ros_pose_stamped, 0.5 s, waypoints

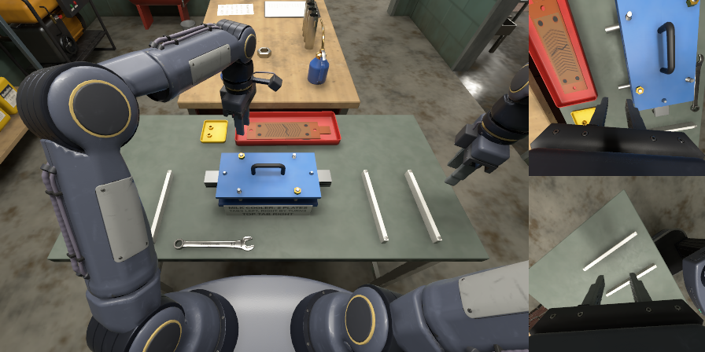R 361 -429 1016, 0 0 -100, -87 50 0, 45. L 532 59 993, 0 0 -100, -96 29 0, 31. Base. Head 0 55. Camera 45 -1 1451, 57 0 -82, 0 -100 0
right_pose: {position: {x: 0.3608, y: -0.4295, z: 1.0155}, orientation: {x: 0.501, y: -0.866, z: 0.001, w: 0.002}}
right_gripper: {position: 0.0446}
left_pose: {position: {x: 0.5320, y: 0.0589, z: 0.9932}, orientation: {x: 0.594, y: -0.805, z: 0.000, w: 0.002}}
left_gripper: {position: 0.0308}
base: {forward: 0.0000, left: 0.0000, turn_left: 0.000}
head: {pan: 0.001, tilt: 0.962}

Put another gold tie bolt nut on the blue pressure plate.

right_pose: {position: {x: 0.3604, y: -0.4293, z: 1.0156}, orientation: {x: 0.501, y: -0.866, z: 0.000, w: 0.002}}
left_pose: {position: {x: 0.6415, y: 0.1526, z: 0.9589}, orientation: {x: 0.669, y: -0.743, z: 0.002, w: 0.000}}
base: {forward: 0.0000, left: -0.0002, turn_left: 0.000}
head: {pan: 0.006, tilt: 0.952}
